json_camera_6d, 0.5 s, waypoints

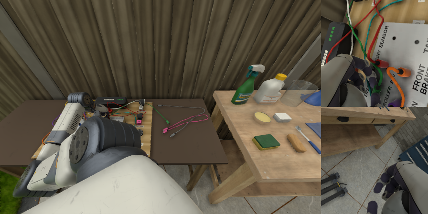R 538 467 24, 0 73 68, 85 -36 38, 6, tips 18 32 106, 18 62 108, 7 44 74, -10 40 66, -22 39 59. L -368 84 764, -30 77 57, -52 37 -77, 1, tips 17 -34 106, 22 -57 108, 6 -43 66, -10 -40 59, -21 -40 53. Base. Head 58 43. Camera 1447, 0 -73 -69
{"right": {"position": [0.538, 0.467, 0.024], "rotation": [-0.523, -0.585, 0.620, 0.852, -0.357, 0.382], "gripper": 0.006, "thumb": [0.018, 0.032, 0.106], "index": [0.018, 0.062, 0.108], "middle": [0.007, 0.044, 0.074], "ring": [-0.010, 0.040, 0.066], "little": [-0.022, 0.039, 0.059]}, "left": {"position": [-0.368, 0.084, 0.764], "rotation": [0.801, 0.525, -0.289, -0.521, 0.372, -0.768], "gripper": 0.001, "thumb": [0.017, -0.034, 0.106], "index": [0.022, -0.057, 0.108], "middle": [0.006, -0.043, 0.066], "ring": [-0.010, -0.040, 0.059], "little": [-0.021, -0.040, 0.053]}, "base": [0.000, 0.000, 0.000], "head": [1.020, 0.759]}

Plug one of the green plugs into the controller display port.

{"right": {"position": [0.538, 0.467, 0.024], "rotation": [-0.523, -0.585, 0.620, 0.853, -0.357, 0.382], "gripper": 0.007, "thumb": [0.018, 0.031, 0.106], "index": [0.018, 0.062, 0.107], "middle": [0.007, 0.044, 0.074], "ring": [-0.010, 0.040, 0.066], "little": [-0.022, 0.039, 0.059]}, "left": {"position": [-0.368, 0.084, 0.765], "rotation": [0.801, 0.524, -0.289, -0.521, 0.372, -0.768], "gripper": 0.006, "thumb": [0.017, -0.029, 0.107], "index": [0.022, -0.061, 0.108], "middle": [0.006, -0.043, 0.067], "ring": [-0.010, -0.040, 0.059], "little": [-0.021, -0.040, 0.053]}, "base": [0.000, 0.000, 0.000], "head": [1.018, 0.759]}
